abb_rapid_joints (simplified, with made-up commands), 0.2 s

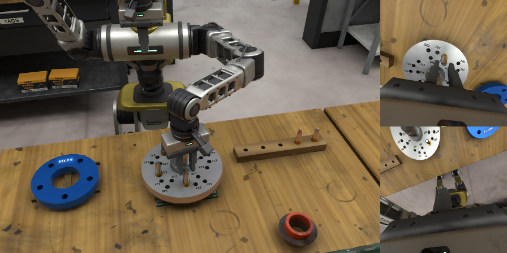R joints 148 11 -96 88 -33 98 -102, 277 13 332, 0 0 -100, 0 -100 0, 0. L joints 104 19 -94 63 -79 96 -116, 548 114 124, 0 1 -100, 34 -94 -1, 22. Torso joints 439. Camera 1223 98 841, -76 3 -65, 5 100 -1
T_ROB_R: MoveAbsJ [148.4,11.3,-96.0,87.9,-33.0,98.0,-102.2], v10, fine, tool0;
T_ROB_R: g_MoveTo 0.0;
T_ROB_L: MoveAbsJ [103.7,18.7,-94.4,63.0,-78.7,96.3,-116.1], v10, fine, tool0;
T_ROB_L: g_MoveTo 22.5;
Set_torso [438.8];

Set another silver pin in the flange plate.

T_ROB_R: MoveAbsJ [148.3,11.2,-96.0,87.9,-33.0,98.0,-102.2], v10, fine, tool0;
T_ROB_L: MoveAbsJ [105.0,21.8,-93.9,66.0,-78.2,97.6,-116.0], v150, fine, tool0;
